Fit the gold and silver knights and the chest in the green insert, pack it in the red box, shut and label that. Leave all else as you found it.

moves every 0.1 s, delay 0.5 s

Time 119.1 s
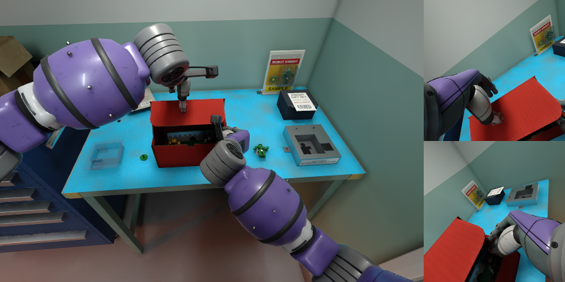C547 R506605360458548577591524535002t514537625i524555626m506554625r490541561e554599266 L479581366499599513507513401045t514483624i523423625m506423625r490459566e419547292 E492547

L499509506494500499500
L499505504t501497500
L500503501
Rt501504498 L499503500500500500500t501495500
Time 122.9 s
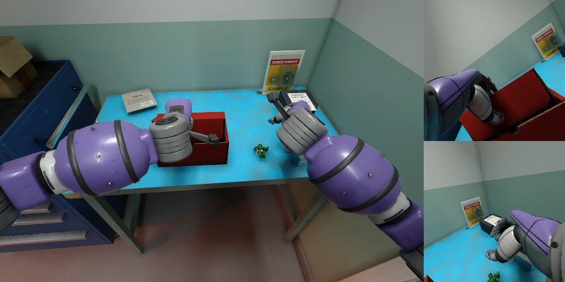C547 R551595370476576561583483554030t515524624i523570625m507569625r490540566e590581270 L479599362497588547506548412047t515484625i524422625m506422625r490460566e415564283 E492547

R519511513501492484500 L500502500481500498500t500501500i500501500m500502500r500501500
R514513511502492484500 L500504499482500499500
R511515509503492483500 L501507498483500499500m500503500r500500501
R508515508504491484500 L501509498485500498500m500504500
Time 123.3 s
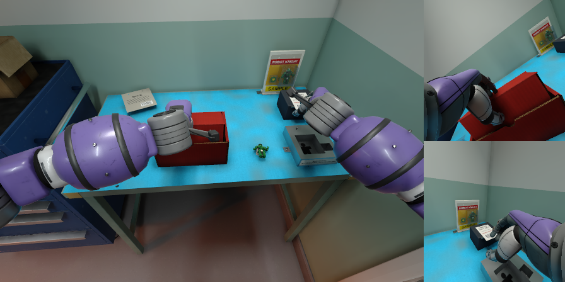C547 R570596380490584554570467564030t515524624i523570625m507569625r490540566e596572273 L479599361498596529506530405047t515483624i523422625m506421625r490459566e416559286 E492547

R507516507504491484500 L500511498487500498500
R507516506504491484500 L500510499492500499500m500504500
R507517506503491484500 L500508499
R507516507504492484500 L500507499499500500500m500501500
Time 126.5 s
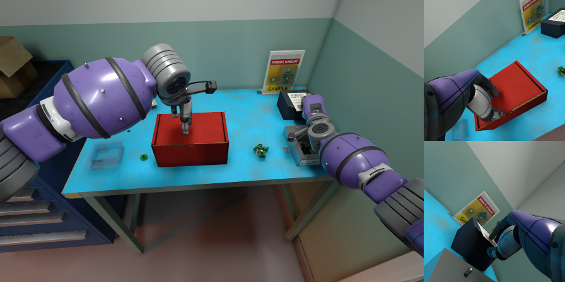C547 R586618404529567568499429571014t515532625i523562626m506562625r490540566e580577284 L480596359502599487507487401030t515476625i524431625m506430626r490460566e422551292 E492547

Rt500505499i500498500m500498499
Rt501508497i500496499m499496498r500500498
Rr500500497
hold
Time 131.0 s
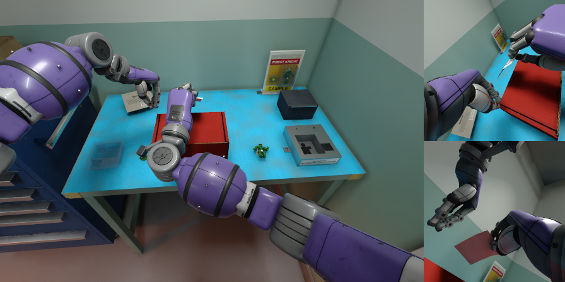C547 R481583374528540587498409542000t515543623i524556625m506554625r490543556e535587285 L453593381502600501439502420000t515458624i524449625m506450625r490459560e417547291 E492547

R500515491500500492500
R500512489500500496500
R500512487
R500510488 L503501500
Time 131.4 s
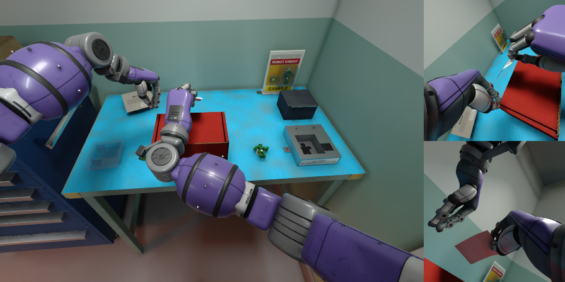C547 R481584374528540587498409542000t515543623i524556625m506554625r490543556e536588284 L453593381502600501439502420000t515458624i524449625m506450625r490459560e417547291 E492547

R501512488 L518505501
R501512489 L535509501500501500500
R501514490 L544510501
R501514491 L544511501501500501500
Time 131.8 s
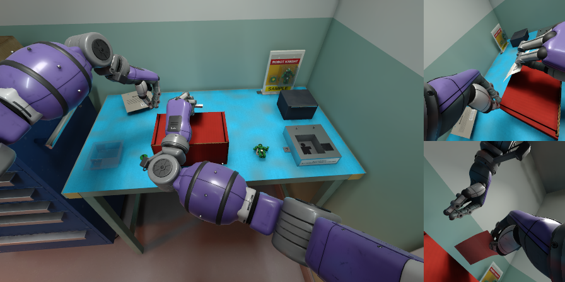C547 R481590370532537587489410542000t515543623i524556625m506554625r490543556e537590282 L453593381502600501439502420000t515458624i524449625m506450625r490459560e417547291 E492547

R500515492 L543512501e524502507
R500515493 L538513501501501500500e524501506
R500515494 L525515501e518504503
R500515495 L509518500500500500500
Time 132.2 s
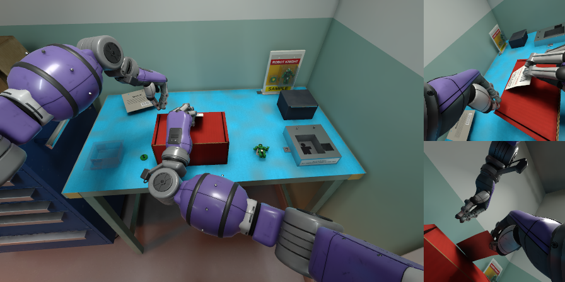C547 R482595365532537587489410542000t515543623i524556625m506554625r490543556e538592279 L463596381502600501439502421000t515458624i524449625m506450625r490459560e423549293 E492547

R499510497 L501514500
L500510500
R500500500 L500508500
L500509500t501491497i498505499m500504498
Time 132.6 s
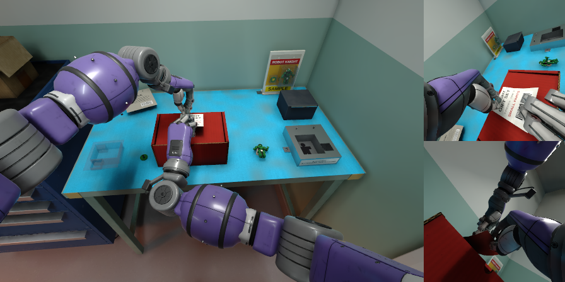C547 R482602361532537587489410542000t515543623i524556625m506554625r490543556e537594277 L480601381501600502438502421000t515458624i524449625m506450625r490459560e433551295 E492547

L500510500t501486495i498507498m499506497r500500499
Rt499506498i499497499 Lr500499498
Rt499508497i499496499m500496498 Lt501489496i499505498m499504498
Rt499509496m500495497 Lm500504498r500499498
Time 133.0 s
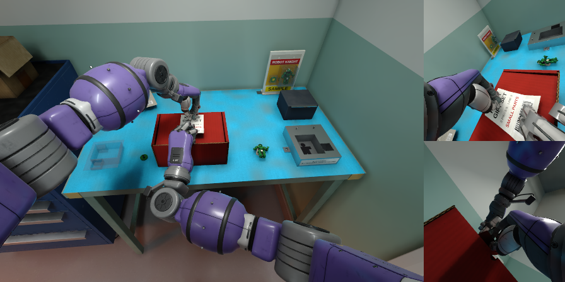C547 R482605360532537587489410542000t515543623i524556625m506554625r490543556e537594276 L481606381501600502438502421000t515458624i524449625m506450625r490459560e435552295 E492547

Rt499508498m500496498
Rt500506498i499497499 Lt502488496
R500498501t500502500i500499500m500499500
R500497501t500499500i500500499m499500500 Lt502489496
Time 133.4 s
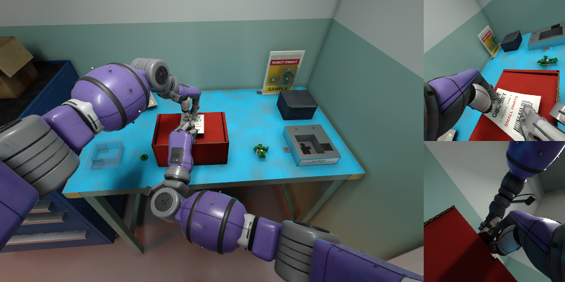C546 R482605361532537587489410542000t515543623i524556625m506554625r490543556e537594277 L481606382501600502438502421000t515458624i524451625m505451625r490458559e435552296 E492547

R500497501t500499500i500501500m500501500
R500497501t500498500i500502500m500502500
R500497500t500498499i500503500m500503500
R500498499t499494499i500506500m500507500r500499501
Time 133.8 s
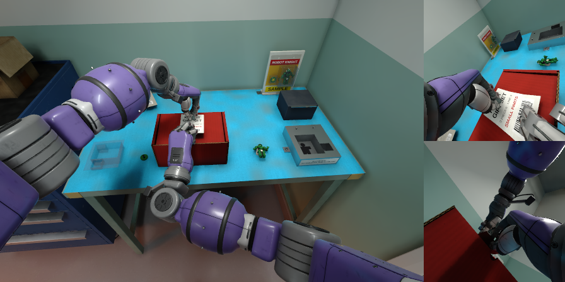C546 R482605361532537587489410542000t515543623i523556625m506554625r490543556e537594276 L481606382501600502438502421000t515458624i524451625m506451625r490457557e435552296 E492547

R500498497t499492500i500504500r500498505
R500498496t498492500r500499505
R500498496t497494500r500499505 Lt501488496
R500498495t496496500r500499505
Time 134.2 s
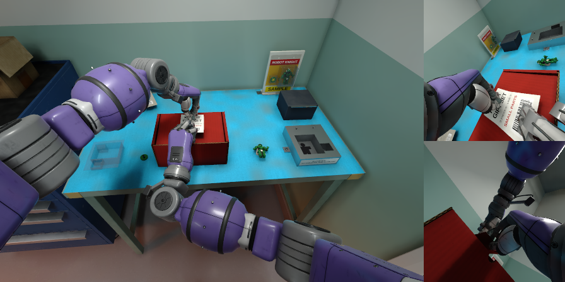C547 R482603361532537587489410542001t516540624i523558625m506556625r490543556e537594277 L481606382501600502438502421000t515458624i524451625m506451625r490457557e435552296 E492547

R500498495t495498500r500499504 Li498504498
R500498494t494500499r500499503
R500498494t493501499i500500501
R500498494t492502499 Lt501487495i499505498m500505497r500500499
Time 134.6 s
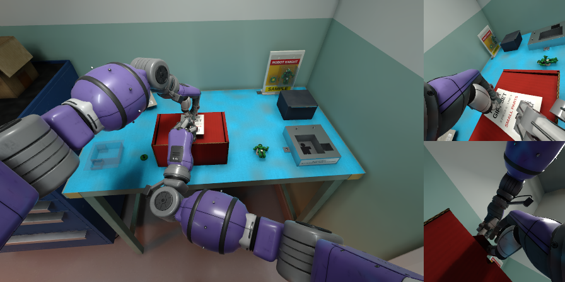C547 R482603360532537587489410542016t518531624i524562625m506562625r490542561e538594276 L481606381501600502438502421000t515458624i524451625m506451625r490457557e435552296 E492547

R500497494t492502499
R500498497t501502500 Lt502487495
R500500499 Lt502486495i498506498
R500500499
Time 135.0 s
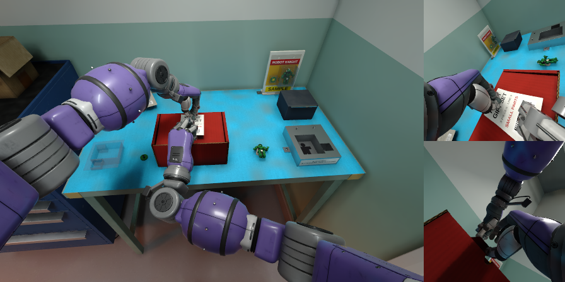C547 R482602359532537587489410542019t518528625i524562625m506562625r490540565e539595276 L481606381501600502438502421000t515458624i523451625m506451625r490457557e435552296 E492547

R501500500t502501500 Lr500499499
Lt501487496i498505498
Lt501489496i499504498m499504498
Lt501490496r500501501
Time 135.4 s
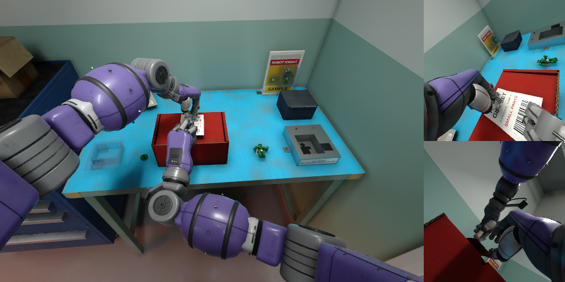C546 R482601357531537587489410542017t512530624i524562626m506562625r490540566e539595275 L481606382501600502438502421000t515458624i524451625m507451624r490457557e435552296 E492547

Li499504498
Lt502487495i498505498m500505498
Lt502486495m500505497
R500501502
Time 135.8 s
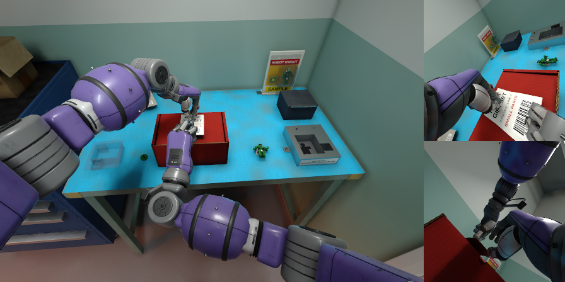C546 R482601356532537587489410542016t515531624i524562626m506562625r490540566e539595275 L481606382501600502438502421000t515458624i524451625m507451624r490457556e435552296 E492547

Lr500499499
R500501502
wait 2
R502501487t500494500i500506499m500506500e506503497 L500507500
R505501473499499501500t500497500i500503499m500503500 L500505498
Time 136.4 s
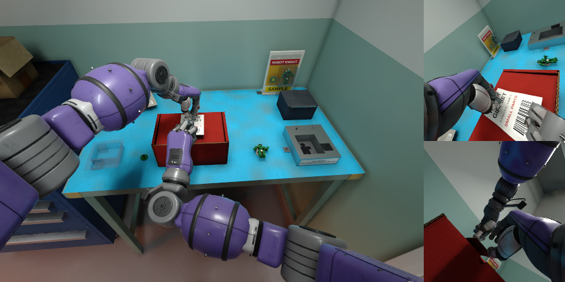C546 R482601356532537587489410542016t515531624i524562626m506562625r490540566e539595275 L481606382501600502438502421000t515458624i524451625m507451624r490457556e435552296 E492547

R517499472497495504500t500492500i500508500m500508500 L500505493
R531495477496492507500t500489500i500511500m500511500 L500505486
R540494482494489510500t500485500i500516500m500516500 L500505482500501500500
R543493486494488511500t500486500i500514500m500514500e564490489 L500506481
R543493488494488511500e565482490 L500506481
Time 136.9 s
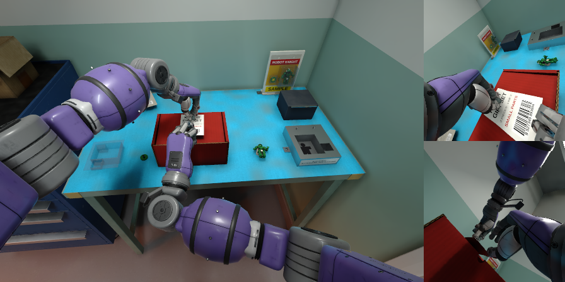C547 R483601350531538587490410543023t515528624i523565625m506566625r490540566e542597272 L481606381501600502438502421000t515457624i524451625m507451624r490457556e434552295 E492547

R541494489494489510500e560478489 L500506481
R525496492496493507500 L500506481
R508499497 L500506481
L499505481
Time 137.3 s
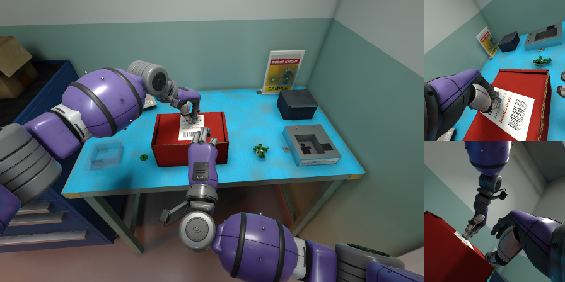C547 R497599341511548587494413549052t515514624i524581625m506581625r490540566e567596266 L481606375501600503438503422000t515456624i524450625m507450625r490457556e426555292 E492547

L499505481
L500505481
L500505483
L499505489
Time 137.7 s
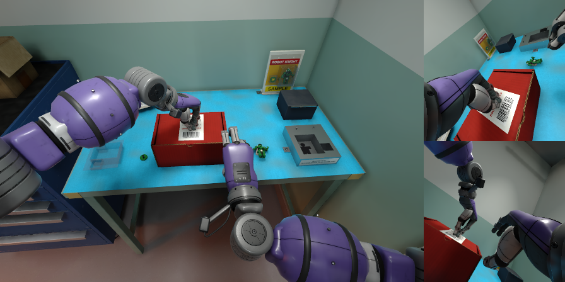C547 R508597337496553585498415553060t515509624i524584625m506584625r490540566e583590263 L482606368501600503438504422000t515456624i524450625m507450625r490457556e420557289 E492547

L499505495
hold
hold
hold
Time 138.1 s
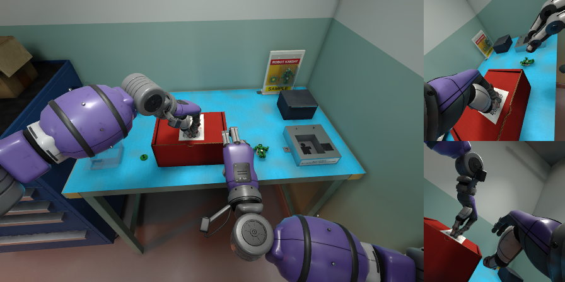C547 R508597338497553585498415553060t515509624i524584625m506584625r490540566e583590263 L482607360501600503438503422000t515456624i524450625m507450625r490457556e415558286 E492547

R500500500
R500500499
hold
Lt500496498i499503499m499502499r500499499
Lt500498499i500501499m499501500r500501501
Lr500502503
L499502498t501498499i500501500m499500500
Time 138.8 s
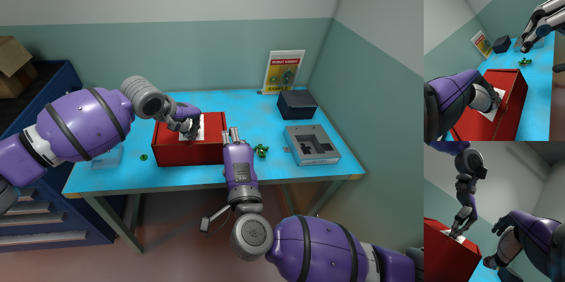C547 R508597337497553585498415553060t515509624i524584625m506584625r490540566e583590263 L482607359502600503438503422000t515456624i524450625m507450624r490457556e414558286 E492547

L498491499t500505500i501494501m500493501r500501504e496492502
L495478499501500500500t500518501i502481502m500485501r500501505e492486501
L482472497502501499500t500527501i501474501m500475502r500502507e481487493
L467474494503502498500t500523500i499477499m500480500r500501505e471490485
L456482492503503497500m500485499r500500503e465493478
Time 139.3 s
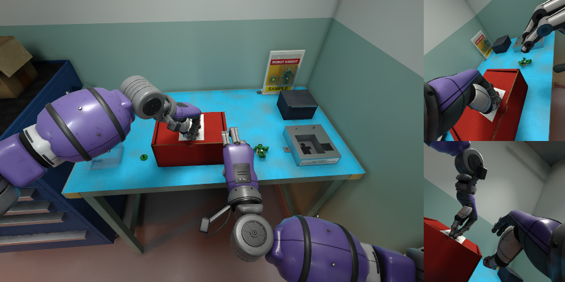C547 R508597337497553585498415553060t515509624i524584625m506584625r490540566e583590263 L482607359501600503438503422000t515458624i524450625m506450625r490458558e414558286 E492547

L449484492503503496500
L449487491503503496500
L448487491503503497500
L450487491503503497500
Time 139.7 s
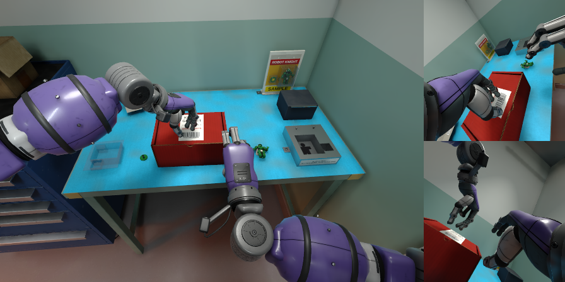C547 R508597337497553585498415553060t515509624i524584625m506584625r490540566e583590263 L475597358503600505437506423039t515481625i525426627m506428626r490460565e406553283 E492547

L452488491503502497500
L470492495
hold
hold
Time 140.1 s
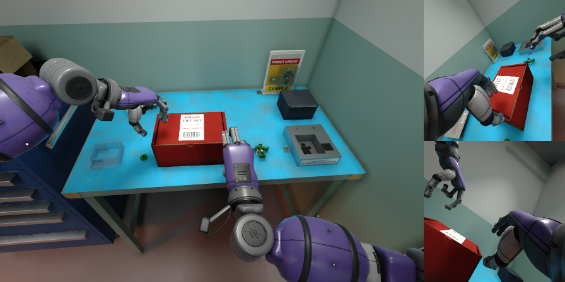C547 R508597337497553585498415553060t515509624i524584625m506584625r490540566e583590263 L453590355508599511434514426050t515486624i524421625m506421625r490460566e392551271 E492547

L501501500500500500500
hold
hold
hold
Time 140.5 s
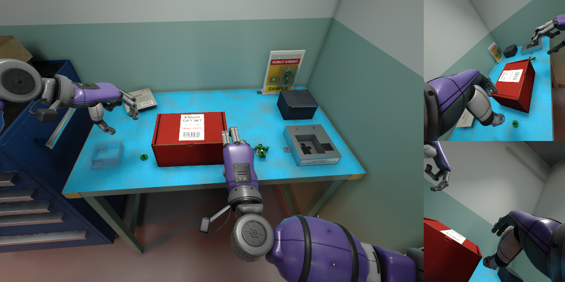C547 R508597337497553585498415553060t515509624i524584625m506584625r490540566e583590263 L439586352512598513433518428050t515486624i524421625m506421625r490460566e386549263 E492547

hold
hold
hold
hold
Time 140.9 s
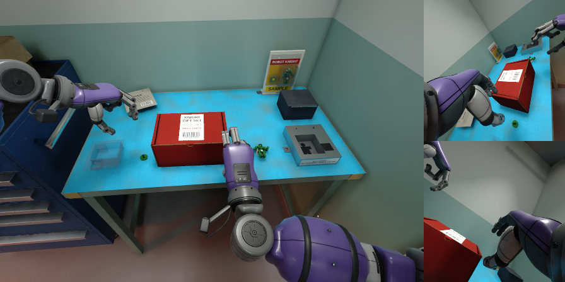C547 R508597337497553585498415553060t515509624i524584625m506584625r490540566e583590263 L439586352512598513433518428050t515486624i524421625m506421625r490460566e386549263 E492547

hold
hold
hold
hold
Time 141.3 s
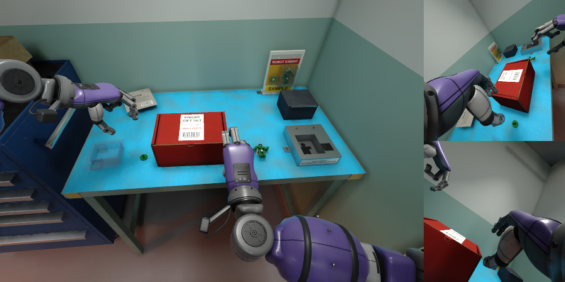C547 R508597337497553585498415553060t515509624i524584625m506584625r490540566e583590263 L440586352511598513433518428050t515486624i524421625m506421625r490460566e386549263 E492547

hold
hold
hold
hold
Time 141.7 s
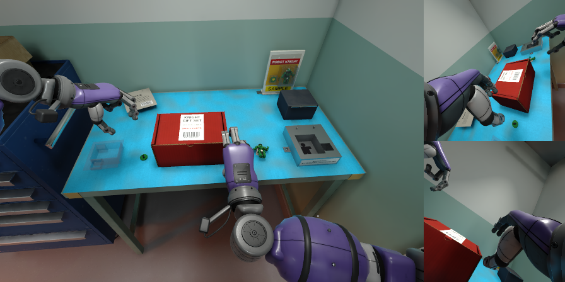C547 R508597337497553585498415553060t515509624i524584625m506584625r490540566e583590263 L440586352511598513433518428050t515486624i524421625m506421625r490460566e386549263 E492547

done
